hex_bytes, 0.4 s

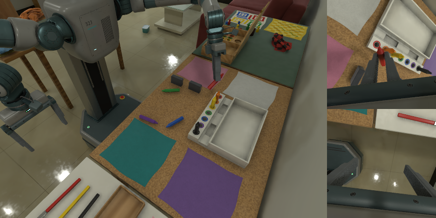R -426 571 372, 0 100 0, -55 0 -83, 128. L 262 569 696, 17 91 -38, 7 -39 -92, 18. Base. Camera 711, 0 76 66, 100 0 0

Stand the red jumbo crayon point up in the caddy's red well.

8018048038008008000008518378137B498EAFBEBF800800800
